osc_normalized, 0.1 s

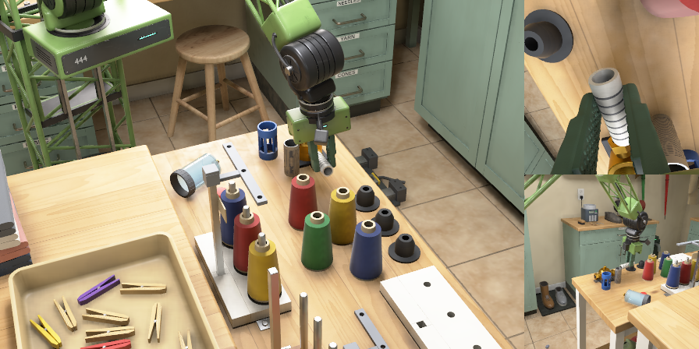R 998 48 62, 6 9 -99, -39 -91 -10, 22. Base. Camera 1866 -765 930, -64 49 -60, 63 78 -4

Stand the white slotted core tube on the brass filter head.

[-0.001, 0.007, 0.042, 0.006, -0.108, -0.007, 0.64, 0.000, 0.000, 0.000]
